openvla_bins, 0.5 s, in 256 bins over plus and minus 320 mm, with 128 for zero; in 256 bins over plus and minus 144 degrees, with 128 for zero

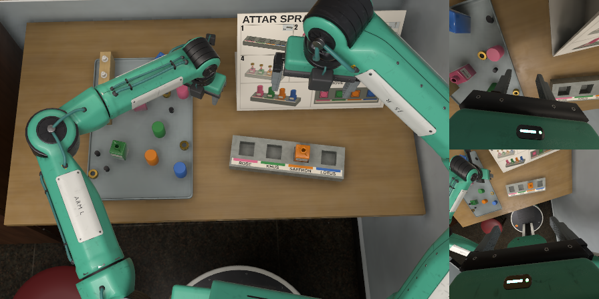R 148 -107 861, -1 31 95, 99 10 -3, 110. L -55 -144 1359, 0 33 95, 92 37 -13, 54. Base. Camera 1344, 0 -32 -95

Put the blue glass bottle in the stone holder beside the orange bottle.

128 128 128 128 128 128 255 91 92 141 128 130 134 125 128 128 128
